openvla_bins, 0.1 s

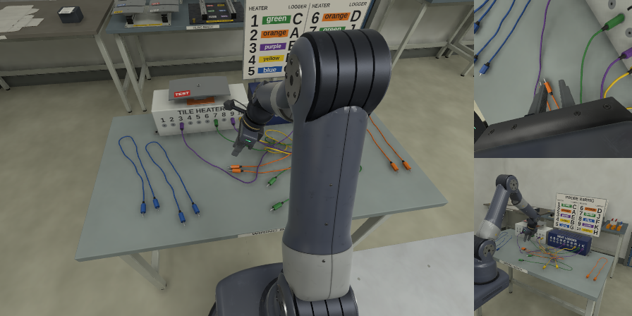R -3 -31 767, -38 57 73, 10 -76 64, 25. Base. Head -9 50. Camera 648, 1 -64 -77

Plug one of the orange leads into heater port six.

128 134 129 128 124 122 59 128 128 128 128 128
